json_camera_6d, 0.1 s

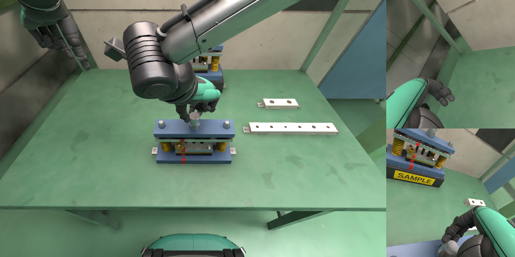R -4 -34 396, -3 59 81, 60 -64 49, 15, tips 17 32 124, 23 58 125, 6 67 126, -10 43 56, -22 42 51. L -284 -175 400, -1 63 78, 71 55 -44, 62, tips 15 -8 124, 23 -85 125, 6 -86 126, -10 -40 66, -21 -39 60. Base. Head 0 44. Camera 465, 0 -62 -78
{"right": {"position": [-0.004, -0.034, 0.396], "rotation": [-0.802, -0.497, 0.330, 0.596, -0.639, 0.486], "gripper": 0.015, "thumb": [0.017, 0.032, 0.124], "index": [0.023, 0.058, 0.125], "middle": [0.006, 0.067, 0.126], "ring": [-0.010, 0.043, 0.056], "little": [-0.022, 0.042, 0.051]}, "left": {"position": [-0.284, -0.175, 0.400], "rotation": [0.707, -0.548, 0.446, 0.707, 0.554, -0.439], "gripper": 0.062, "thumb": [0.015, -0.008, 0.124], "index": [0.023, -0.085, 0.125], "middle": [0.006, -0.086, 0.126], "ring": [-0.010, -0.040, 0.066], "little": [-0.021, -0.039, 0.060]}, "base": [0.000, 0.000, 0.000], "head": [0.001, 0.771]}

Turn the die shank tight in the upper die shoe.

{"right": {"position": [-0.001, -0.031, 0.394], "rotation": [-0.855, -0.436, 0.282, 0.518, -0.679, 0.519], "gripper": 0.002, "thumb": [0.017, 0.032, 0.124], "index": [0.023, 0.058, 0.125], "middle": [0.006, 0.066, 0.126], "ring": [-0.010, 0.043, 0.056], "little": [-0.021, 0.041, 0.051]}, "left": {"position": [-0.283, -0.175, 0.398], "rotation": [0.707, -0.548, 0.446, 0.707, 0.555, -0.438], "gripper": 0.062, "thumb": [0.015, -0.008, 0.125], "index": [0.023, -0.085, 0.125], "middle": [0.006, -0.085, 0.126], "ring": [-0.010, -0.040, 0.066], "little": [-0.021, -0.039, 0.060]}, "base": [0.000, 0.000, 0.000], "head": [0.001, 0.771]}
